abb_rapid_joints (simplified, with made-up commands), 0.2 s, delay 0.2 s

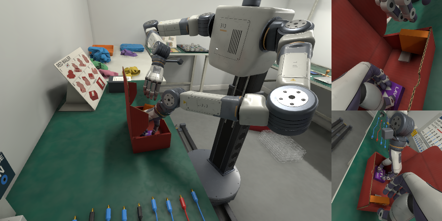R joints 74 56 -96 130 44 -46 29, 438 -100 129, 16 -1 -99, 54 84 8, 32, tips 15 24 124, 21 70 125, 4 71 125, -13 71 122, -27 74 109. L joints 63 35 -89 98 55 -43 18, 528 34 37, 0 0 -100, -61 79 0, 21, tips 15 -29 125, 21 -64 126, 4 -65 125, -12 -65 121, -28 -67 109. Torso joints 729. Base. Camera 773 556 496, -45 -73 -52, -87 49 6
T_ROB_R: MoveAbsJ [73.7,55.6,-95.7,129.6,44.0,-46.2,29.1], v10, fine, tool0;
T_ROB_R: g_MoveTo 32.0;
T_ROB_R: Set_thumb [15.3,23.5,124.0];
T_ROB_R: Set_index [20.9,70.4,125.2];
T_ROB_R: Set_middle [4.1,70.8,124.9];
T_ROB_R: Set_ring [-12.8,71.1,121.7];
T_ROB_R: Set_little [-27.4,73.7,109.2];
T_ROB_L: MoveAbsJ [63.0,34.8,-88.9,97.7,55.0,-43.1,18.2], v10, fine, tool0;
T_ROB_L: g_MoveTo 20.7;
T_ROB_L: Set_thumb [15.2,-28.5,124.8];
T_ROB_L: Set_index [21.0,-63.8,125.6];
T_ROB_L: Set_middle [3.8,-64.8,125.3];
T_ROB_L: Set_ring [-12.5,-64.8,121.4];
T_ROB_L: Set_little [-27.5,-67.0,109.3];
Set_torso [729.4];
Set_base [0.0,0.0,0.0];

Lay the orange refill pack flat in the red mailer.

T_ROB_R: MoveAbsJ [78.6,49.3,-101.6,123.3,48.9,-44.2,5.9], v150, fine, tool0;
T_ROB_R: g_MoveTo 32.5;
T_ROB_R: Set_thumb [15.4,22.8,124.0];
T_ROB_R: Set_index [20.9,70.9,125.2];
T_ROB_R: Set_middle [4.1,70.3,124.8];
T_ROB_R: Set_ring [-12.8,71.0,121.7];
T_ROB_L: MoveAbsJ [61.7,35.0,-89.4,96.6,54.3,-41.5,17.6], v50, fine, tool0;
T_ROB_L: g_MoveTo 29.8;
T_ROB_L: Set_thumb [13.6,-19.1,126.2];
T_ROB_L: Set_middle [3.7,-65.0,125.3];
T_ROB_L: Set_little [-27.5,-66.8,109.2];
Set_torso [728.6];
Set_base [0.1,0.1,0.0];
